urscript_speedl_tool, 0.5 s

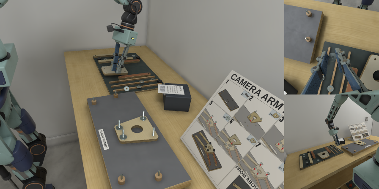R -99 419 887, -23 94 -25, -75 -1 66, 23. Base. Camera 541, 3 53 85, 100 -5 0

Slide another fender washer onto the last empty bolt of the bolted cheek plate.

speedl(in_tool([0.095, -0.207, 0.033, 0.12, 0.00, -0.29]), a=5)
rq_move(220)
set_base([0.000, 0.000, 0.000])
